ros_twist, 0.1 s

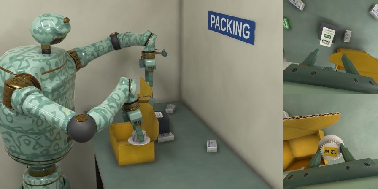R 486 -68 152, 19 9 -98, 43 -90 0, 57. L 459 309 263, -1 0 -100, 37 -93 0, 74. Base. Camera 787 -1403 782, -20 93 -32, 98 20 -2

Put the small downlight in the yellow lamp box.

right_twist: {linear: {x: -0.122, y: 0.235, z: 0.001}, angular: {x: 0.00, y: 0.00, z: 0.00}}
right_gripper: {position: 0.053}
left_twist: {linear: {x: 0.000, y: 0.000, z: 0.000}, angular: {x: 0.00, y: 0.00, z: 0.00}}
left_gripper: {position: 0.074}
cmd_vel: {linear: {x: 0.000, y: 0.000}, angular: {z: 0.00}}
